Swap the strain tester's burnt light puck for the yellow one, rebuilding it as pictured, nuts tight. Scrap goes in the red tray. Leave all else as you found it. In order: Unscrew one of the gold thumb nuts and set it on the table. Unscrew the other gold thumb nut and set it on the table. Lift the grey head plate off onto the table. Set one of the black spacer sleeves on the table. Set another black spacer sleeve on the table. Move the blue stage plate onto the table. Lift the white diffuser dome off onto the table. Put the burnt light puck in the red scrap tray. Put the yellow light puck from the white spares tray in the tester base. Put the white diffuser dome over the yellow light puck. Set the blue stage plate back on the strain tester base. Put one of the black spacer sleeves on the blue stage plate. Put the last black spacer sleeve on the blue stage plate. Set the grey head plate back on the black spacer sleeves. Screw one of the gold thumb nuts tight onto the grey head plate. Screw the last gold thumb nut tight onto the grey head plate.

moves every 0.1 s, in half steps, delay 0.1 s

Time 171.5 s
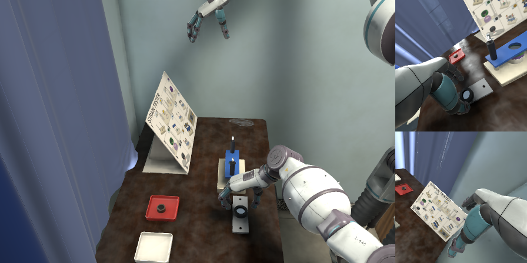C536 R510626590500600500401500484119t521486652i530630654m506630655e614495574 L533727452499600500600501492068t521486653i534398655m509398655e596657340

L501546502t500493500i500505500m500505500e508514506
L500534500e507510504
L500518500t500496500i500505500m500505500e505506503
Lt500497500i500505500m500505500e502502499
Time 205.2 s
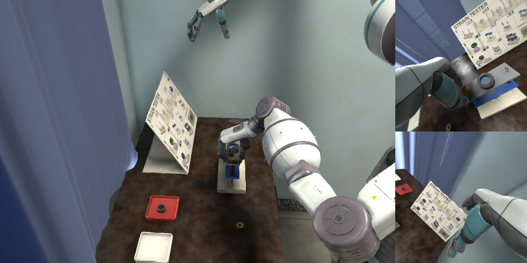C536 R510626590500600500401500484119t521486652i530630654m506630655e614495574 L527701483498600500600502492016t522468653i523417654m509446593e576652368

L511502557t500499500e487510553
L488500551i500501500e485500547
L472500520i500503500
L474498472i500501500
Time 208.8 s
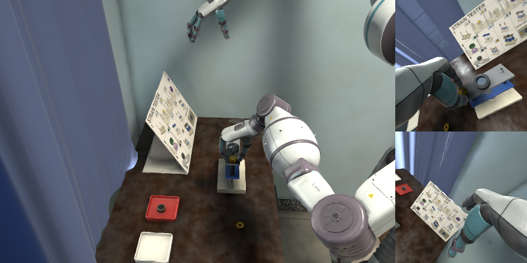C536 R510626590500600500401500484119t521486652i530630654m506630655e614495574 L527701486498600500600502492015t522466653i523416655m509446593e576653370

L510500530t500501500
L498500550t499501500e484500550
L478500537t499501500e484492535
L468500496e493490498
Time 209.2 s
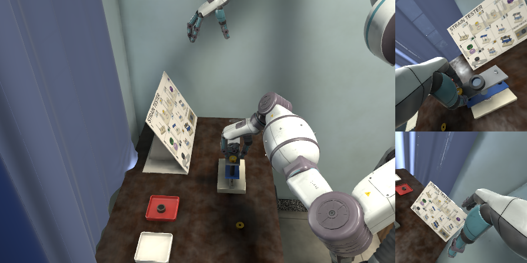C536 R510626590500600500401500484119t521486652i530630654m506630655e614495574 L528701491498600500600502492015t522467653i523416655m509446593e575654373

L480500456e506492461
L502500444e514496449
L520502458500498500500t493498499
L526502497t493496499
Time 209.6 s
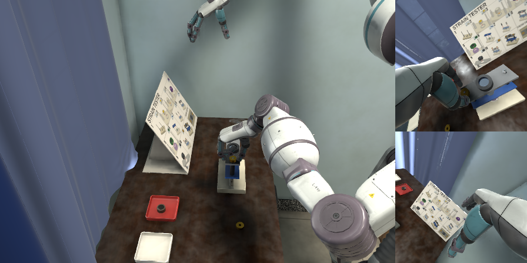C536 R510626591500600500401500484119t521486652i530630654m506630655e614495574 L526701484498600500600502492018t523469654i523416655m509446593e576652369

L520502544t499499500
L498500558
L479500538e484494533
L469498493t501500500e493486496
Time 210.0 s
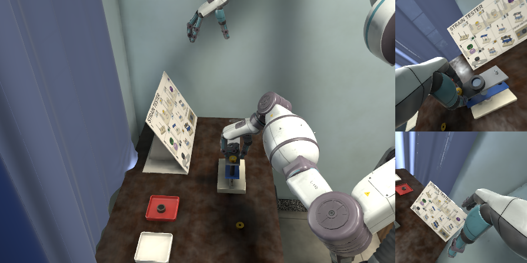C536 R510626590500600500401500484119t521486652i530630654m506630655e614495574 L528701491499600500600501492016t521467653i523416655m509446593e576655374

L479498452e505488457
L498500451
L511502485t495496499
L512502513500494500500t495496499i500499500
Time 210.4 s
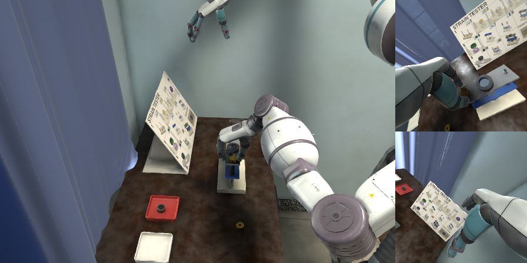C536 R510626590500600500401500484119t521486652i530630654m506630655e614495574 L525701485499600500600501492018t523470654i523416655m509446593e576652370

L510502514500480500500t499499500
L503502505500470500500t500501500
L502500499498468501500
L501498498498468501500e499512537
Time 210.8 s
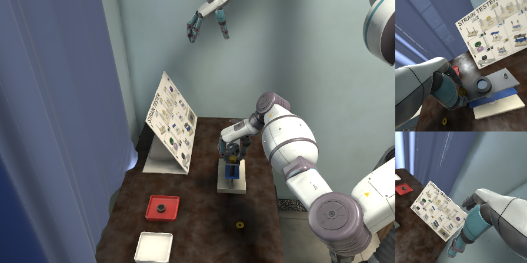C536 R510627591500600500401500484119t521486652i530630654m506630655e614495574 L527701487499600501600501508017t521468653i523416655m509446593e576656374

L501500498500468500500
L500502500500474500500t501496500i500503500
Lt500495500i500505500
hold
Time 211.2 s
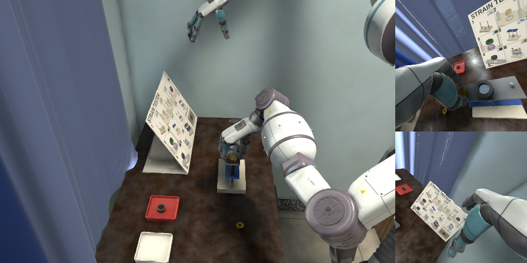C536 R510626590500600500401500484119t521486652i530630654m506630655e614495574 L527701487499600501596501528015t521467653i523417655m509446593e577660381

L498500501498500501500t500496500i500505500
L499502498498508501500t501501500i501505500
L500502500500524500500t501494499i501506499m500500499
L500504500500534500500t502480494i503518494m500500497e493478458
